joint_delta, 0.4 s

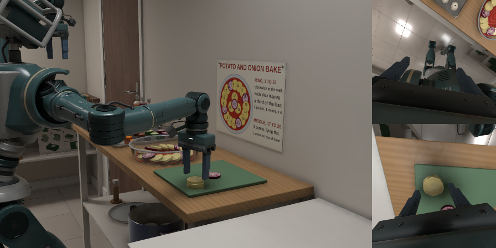R joints 123 102 -119 102 -95 96 2, 314 -546 56, -1 0 -100, 1 100 0, 66. L joints 157 39 -100 108 -31 105 -108, 252 142 389, 0 0 -100, 0 -100 0, 110. Torso joints 377. Base. Camera -504 -1318 420, 70 69 -19, 70 -71 0

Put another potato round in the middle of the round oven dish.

R489500489495497477496500 B500500500
